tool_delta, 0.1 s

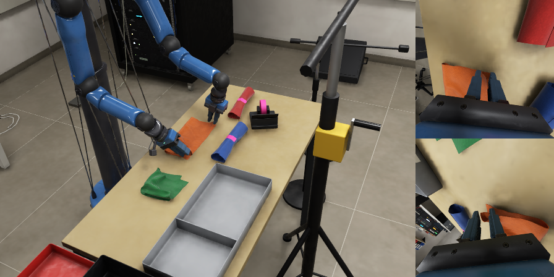R -165 1131 1405, 64 77 5, -72 57 38, 22. L -43 1135 1642, -21 97 11, 86 24 -45, 19. Base. Camera 1165, -4 60 80, 100 6 0

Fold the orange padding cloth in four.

R508499492500500500500 L499500492498500500503 B500500500
